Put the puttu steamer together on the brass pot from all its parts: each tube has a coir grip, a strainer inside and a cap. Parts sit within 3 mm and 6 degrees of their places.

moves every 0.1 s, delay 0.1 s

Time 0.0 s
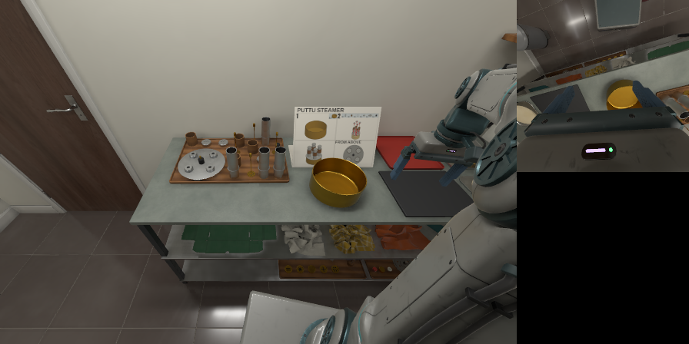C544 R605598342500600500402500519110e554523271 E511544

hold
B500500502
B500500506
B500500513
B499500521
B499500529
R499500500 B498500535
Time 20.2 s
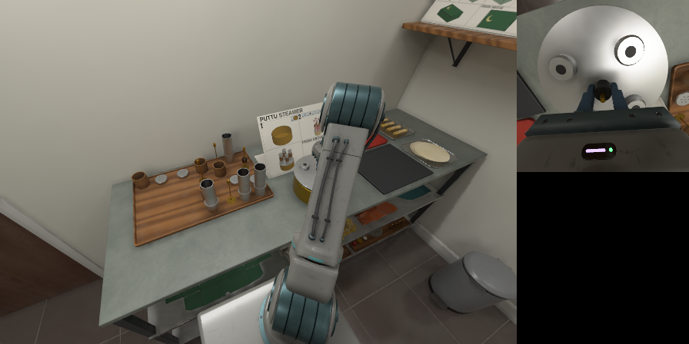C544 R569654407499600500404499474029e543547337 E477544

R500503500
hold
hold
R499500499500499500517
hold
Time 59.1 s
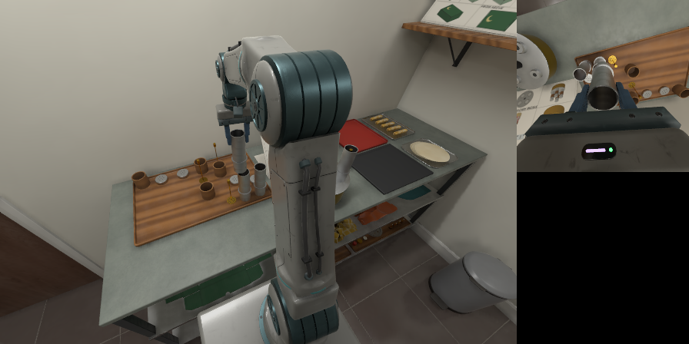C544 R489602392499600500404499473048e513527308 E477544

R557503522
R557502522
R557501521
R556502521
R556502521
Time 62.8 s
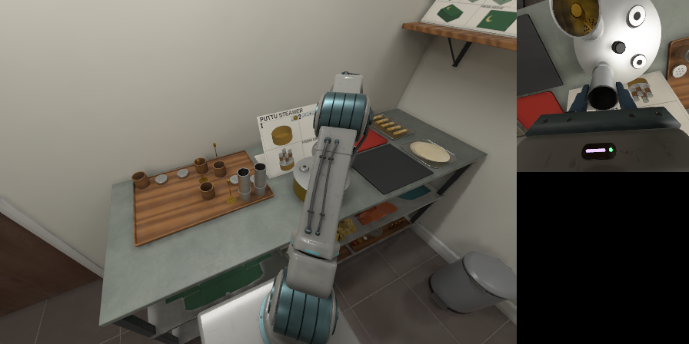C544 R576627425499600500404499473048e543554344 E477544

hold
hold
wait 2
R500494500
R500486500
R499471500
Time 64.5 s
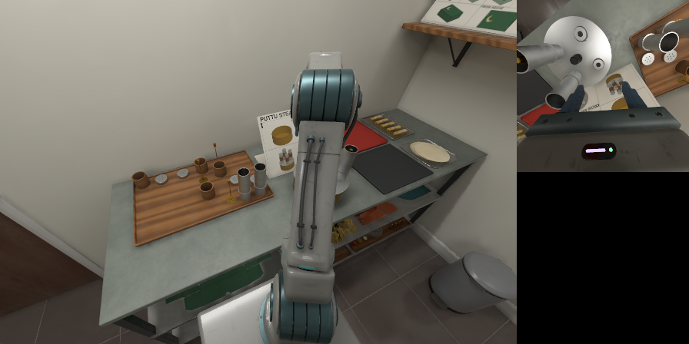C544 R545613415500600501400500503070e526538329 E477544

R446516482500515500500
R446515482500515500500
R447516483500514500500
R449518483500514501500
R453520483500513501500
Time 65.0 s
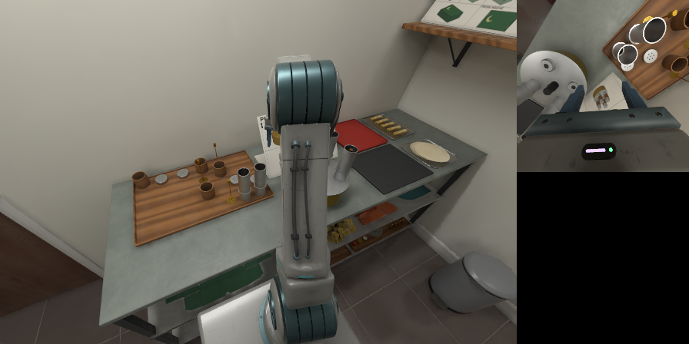C544 R518621406500600501404500528070e516534322 E477544

R465523488500510501500
R478526493499506500500
R491523497
R497515499
R500507499
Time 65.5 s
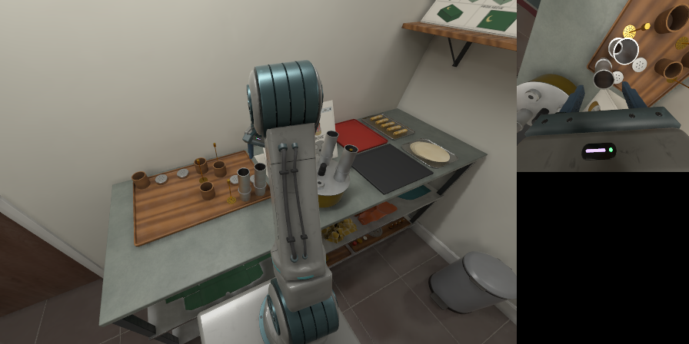C544 R502633401500600500409500542070e510534322 E477544

hold
hold
hold
R500503500
R499509501
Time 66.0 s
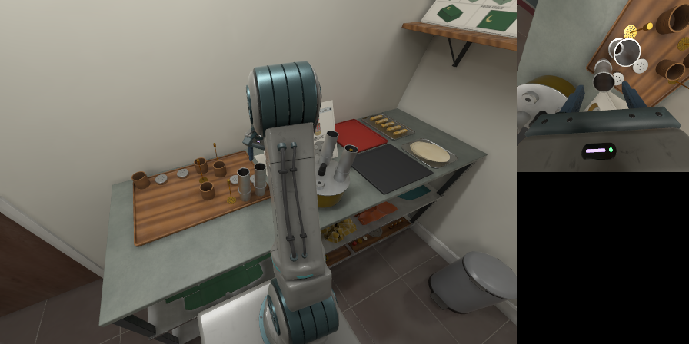C544 R502635401500600500409500542070e510535323 E477544

R499518501
R499525501
R499527500
R499525500
R500519500
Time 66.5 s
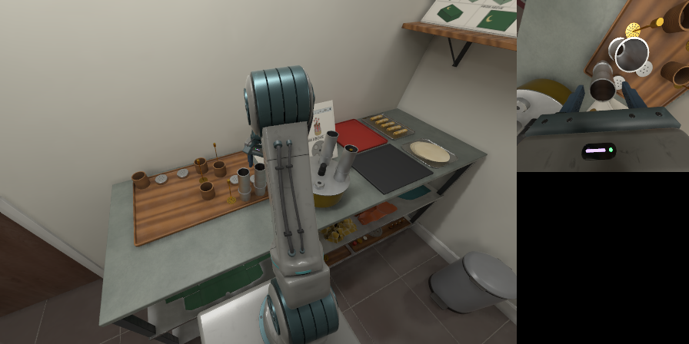C544 R502646401500600500409500542070e508538328 E477544

R501512500
R501505500
hold
hold
R500500500500500500460
R500500500500500500460
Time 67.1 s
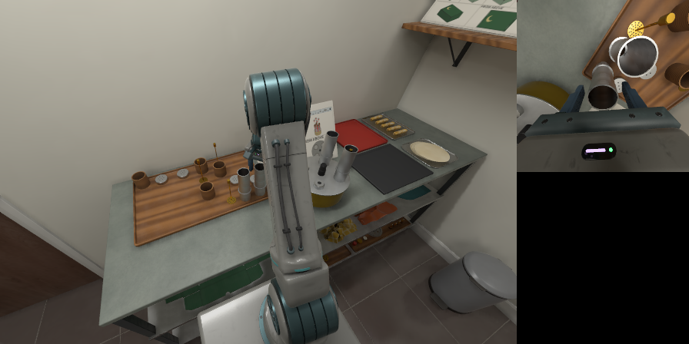C544 R502649401500600500409500542070e508539329 E477544

R500500500500500500460
R500500500500500500490
R500497500500500500490
R500491500500500500490
R504479499501499500500
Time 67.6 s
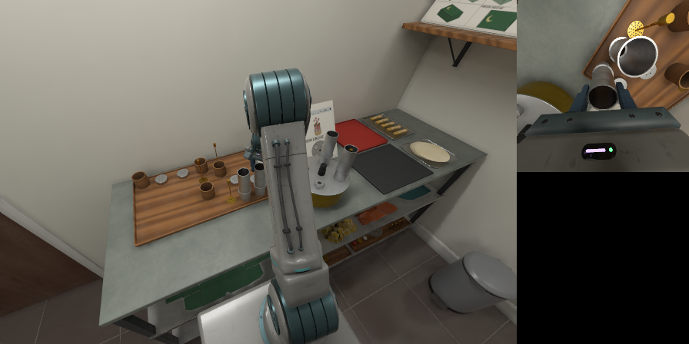C544 R502648401500600500409500542048e508539328 E477544

R511466498501497500500
R523459496500495500500
R535461493500492500500
R544465492500489500500
R549467491500487500500
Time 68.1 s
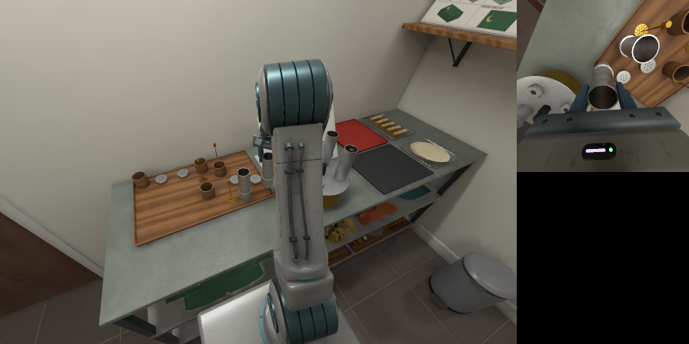C544 R512633399500600501406499534048e513533321 E477544

R551468491500487500500
R551470490500488500500
R552472490499488500500
R552474490499487499500
R553476491500487499500
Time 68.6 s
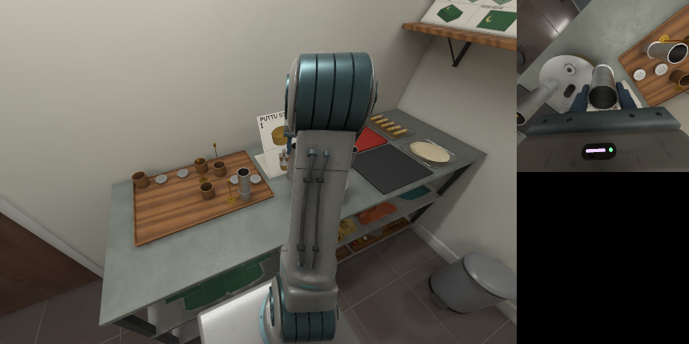C544 R538617394499600500401499512048e522529313 E477544

R552478490500487500500
R547485491500488500500
R539497493500490500500
R526507495500494499500
R512511497
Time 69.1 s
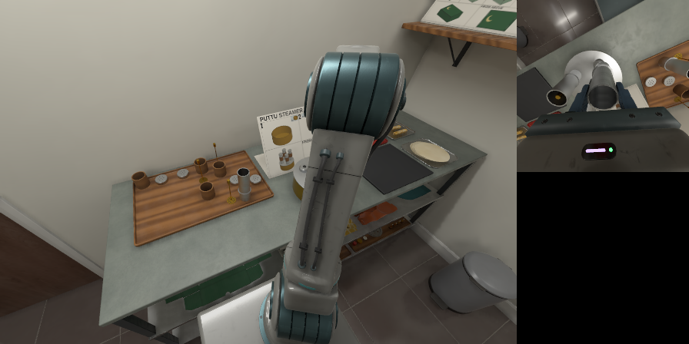C544 R561611390499600500400499492048e529528310 E477544

R503509499500499500500
hold
hold
hold
hold
hold
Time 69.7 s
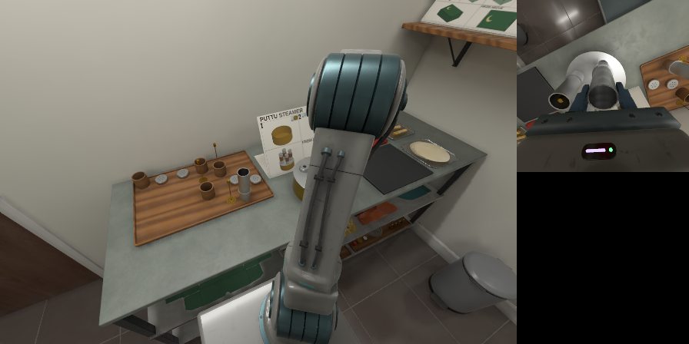C544 R563614390499600500400499490048e530529311 E477544

R499505500
R499511499
R499517499
R500518500
R500517500
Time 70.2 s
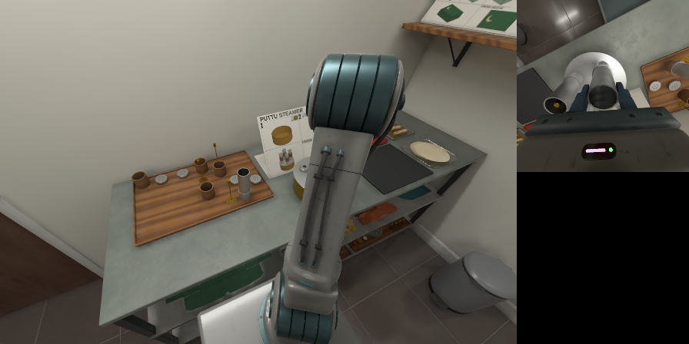C544 R562620390499600500400499490048e530529313 E477544

R500516500
R500513500
R500510499
R500505500
hold
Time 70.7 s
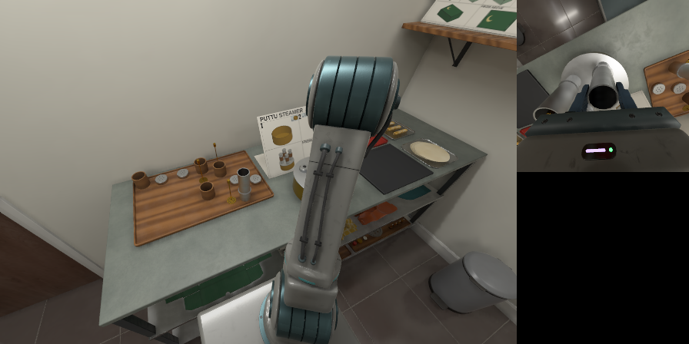C544 R563626390499600501400499490048e531530315 E477544

R500499500
hold
hold
R500500500500500500517
hold
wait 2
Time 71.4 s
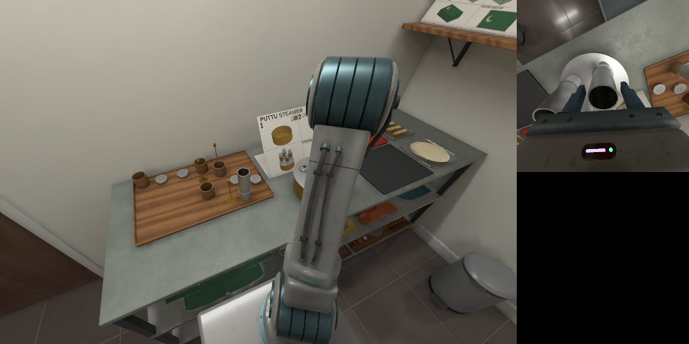C544 R563626390499600500400499490065e531531315 E477544

R500497499
R500491499
R500480500
R499468500
R489463501500501500500
R474467501500502500500
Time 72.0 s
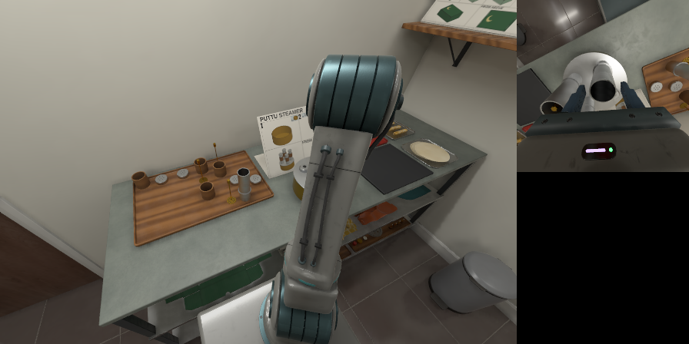C544 R562619390499600501400499490065e530529313 E477544

R458481502500503500500
R449497503500503500500
R445509503499503500503
R445513503500503500500
R445514502500504500505
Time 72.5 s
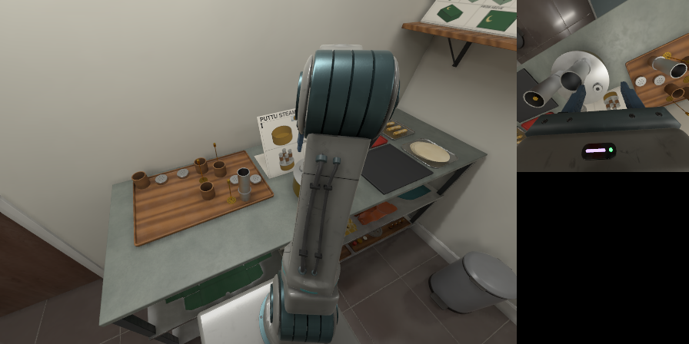C544 R543611391500600501400500495065e524527308 E477544

R445514502500504500500
R445514503500504500500
R445514504500503501500
R444514503500503501500
R445514502500503501500
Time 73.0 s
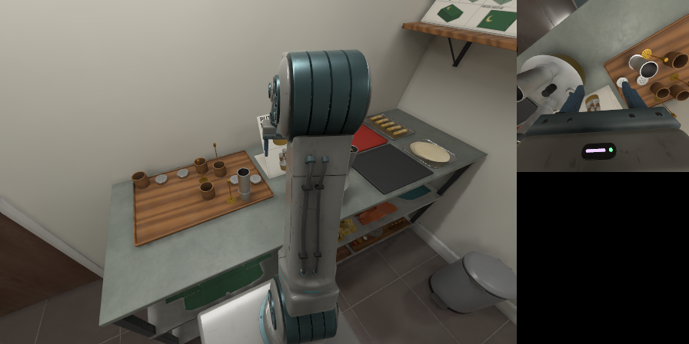C544 R515618392500600500400500501070e518527309 E477544

R446515503500503500500
R449517502500504500500
R458521502
R472525502
R486523501500501501500
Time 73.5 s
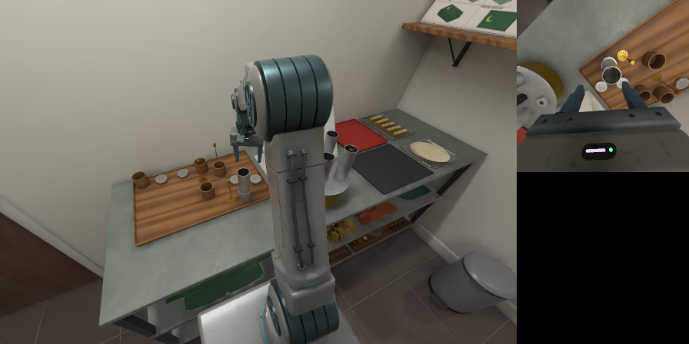C544 R489627393500600500400500507070e509531315 E477544

R495518500
R499510500
R500504500501500500500
R500501500
hold
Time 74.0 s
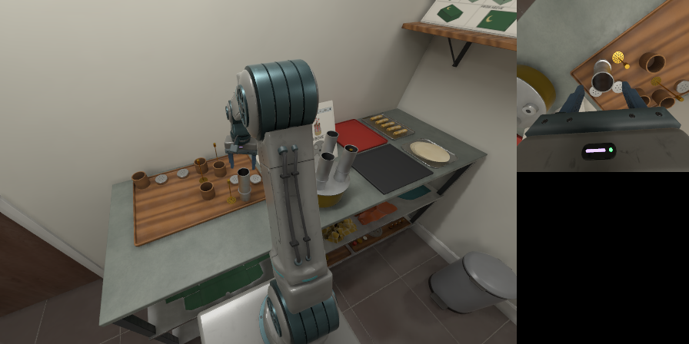C544 R485635393499600500400499508070e507533319 E477544

hold
hold
R500504500
R500509500
R500518500
R500524500e500506512
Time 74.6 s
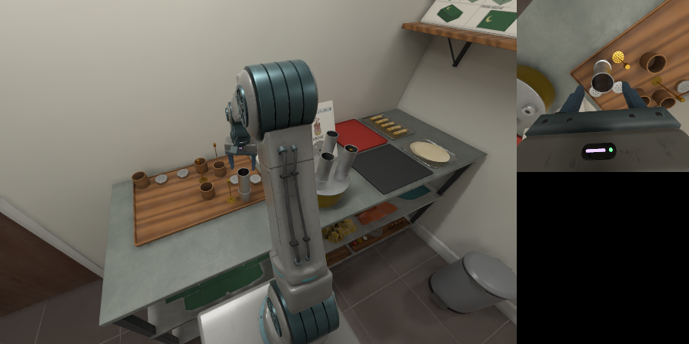C544 R485637393499600501400499508070e507534320 E477544

R500526500
R500524500
R500518500
R500512500
hold
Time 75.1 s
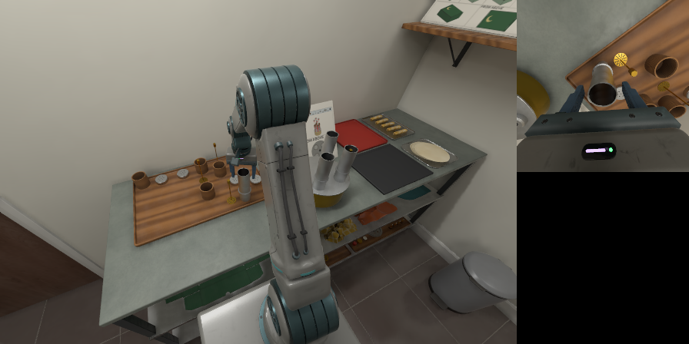C544 R485648393499600501400499508070e506537325 E477544

hold
hold
R500500499500500500460
R500500500500500500460
R500500500500500500460
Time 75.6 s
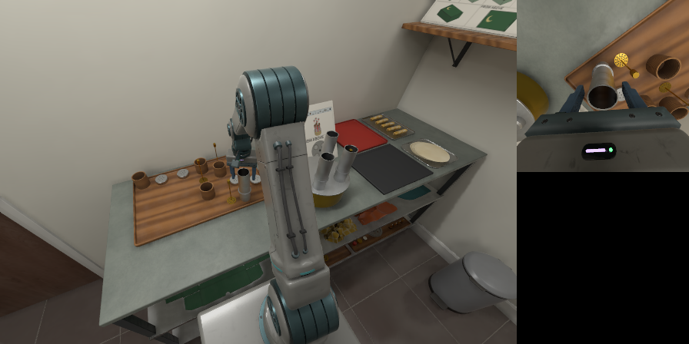C544 R485649393499600501400499508048e506537325 E477544

R500500500500500500460
R500500500500500500490
R500500500500500500490
R500497500500500500490
R500491500
R502479501
R504466501
R514459504500499500500
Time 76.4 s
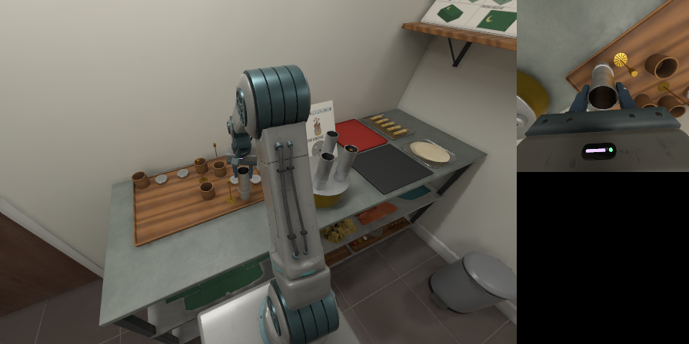C544 R486644393499600501400499508048e507535322 E477544

R528460509500498500500
R541467513500497500500
R548473515500496500500
R550476516500496500500
R551477516500496499500
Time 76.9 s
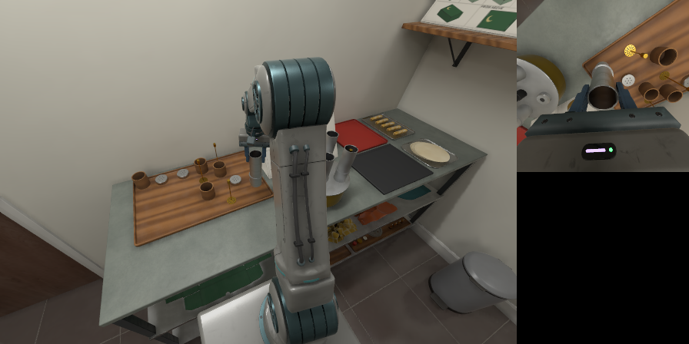C544 R500628398499600501400499504048e513532318 E477544

R551479517500496499500
R551479516500496500500
R551478516500497500500
R551478516500497500500
R550479517500496499500
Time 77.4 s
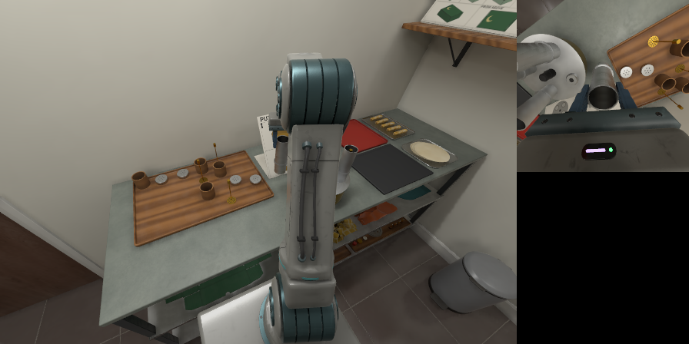C544 R528616407499600500400499497048e523533322 E477544

R550480516500496499500
R545488514500497499500
R536500511500498500500
R523509508500498500500
R510511504
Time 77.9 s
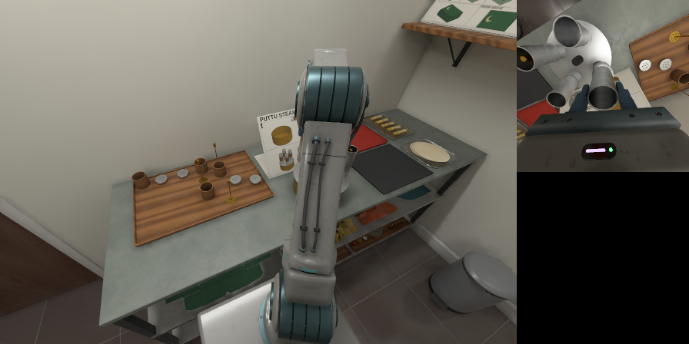C544 R550611414499600500400499491048e530538329 E477544

R502508501
R499504499
hold
hold
hold
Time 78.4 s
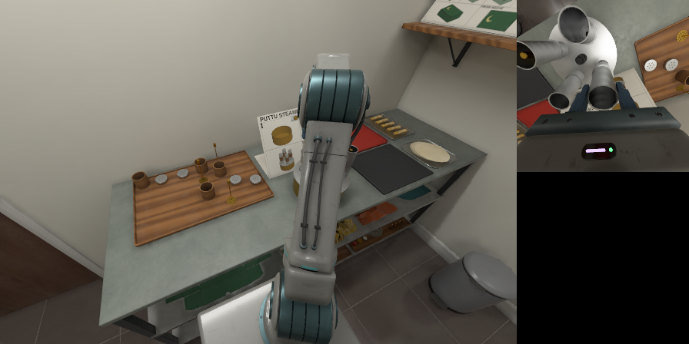C544 R551614414500600500400500491048e530539330 E477544

hold
R500505500
R500511499
R500516499
R500517499
R500518499
